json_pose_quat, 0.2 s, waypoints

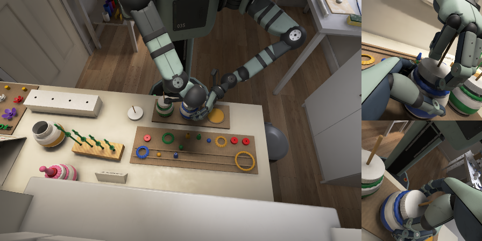R 426 -69 849, 0 -1 -100, -91 42 -1, 55, tips 12 5 105, 20 72 105, 6 73 105, -8 34 53. L 428 -65 808, -16 -94 -31, -99 17 -1, 77, tips 13 7 104, 17 -82 105, 4 -84 105, -10 -82 102. Base. Camera 817 -226 1478, -45 14 -88, 25 97 2
{"right": {"position": [0.426, -0.069, 0.849], "rotation": [0.001, 0.539, -0.842, 0.004], "gripper": 0.055, "thumb": [0.012, 0.005, 0.105], "index": [0.020, 0.072, 0.105], "middle": [0.006, 0.073, 0.105], "ring": [-0.008, 0.034, 0.053]}, "left": {"position": [0.428, -0.065, 0.808], "rotation": [0.447, 0.518, -0.622, 0.382], "gripper": 0.077, "thumb": [0.013, 0.007, 0.104], "index": [0.017, -0.082, 0.105], "middle": [0.004, -0.084, 0.105], "ring": [-0.010, -0.082, 0.102]}, "base": [0.000, 0.000, 0.000]}

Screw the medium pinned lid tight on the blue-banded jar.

{"right": {"position": [0.425, -0.070, 0.849], "rotation": [0.002, 0.367, -0.930, 0.001], "gripper": 0.040, "thumb": [0.014, 0.024, 0.103], "index": [0.019, 0.062, 0.104], "middle": [0.005, 0.062, 0.103], "ring": [-0.008, 0.034, 0.051]}, "left": {"position": [0.428, -0.066, 0.807], "rotation": [0.447, 0.518, -0.622, 0.381], "gripper": 0.063, "thumb": [0.013, -0.040, 0.102], "index": [0.015, -0.053, 0.104], "middle": [0.004, -0.067, 0.105], "ring": [-0.008, -0.075, 0.102]}}
